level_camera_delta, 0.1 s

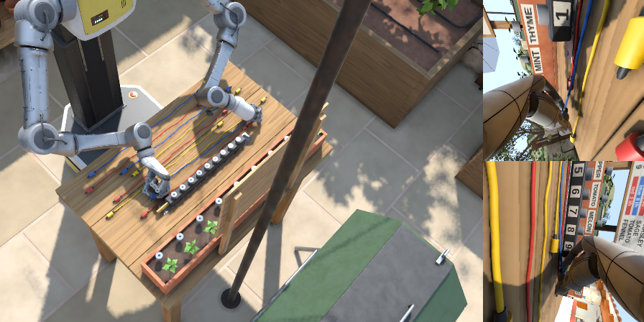R -133 1686 727, -24 57 -79, 96 0 -29, 0, tips 18 40 122, 20 63 123, 7 49 68, -11 47 60. L 255 1685 1126, 58 57 58, -71 0 71, 0, tips 18 -40 122, 19 -63 124, 7 -48 68, -11 -47 60. Base. Camera 1708, 10 88 47, 99 -11 0

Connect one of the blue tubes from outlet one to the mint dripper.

R501484502500500500500t502513494i501491497m500501498r500501499 L499484499500500500500t501487495i502514494m500499499r500500498 B500500500
